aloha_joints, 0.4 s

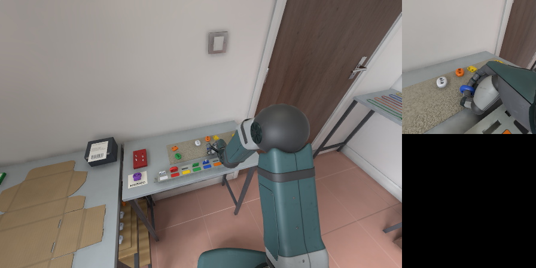R joints -17 34 123 -30 56, 601 207 15, 27 61 -74, 91 -41 0, 2, tips 17 33 107, 19 57 109, 6 43 74. Torso joints 507. Base. Head 7 44. Camera 22 183 683, 71 9 -69, 12 -99 0
[-0.302, 0.591, 2.145, -0.528, 0.983, 0.02, 0.017, 0.033, 0.107, 0.019, 0.057, 0.109, 0.006, 0.043, 0.074, 0.507, 0.000, 0.000, 0.000, 0.124, 0.767]

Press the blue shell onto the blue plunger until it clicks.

[-0.306, 0.563, 2.062, -0.281, 0.740, 0.00, 0.018, 0.035, 0.105, 0.019, 0.054, 0.107, 0.006, 0.043, 0.070, 0.507, 0.000, 0.000, 0.000, 0.125, 0.767]
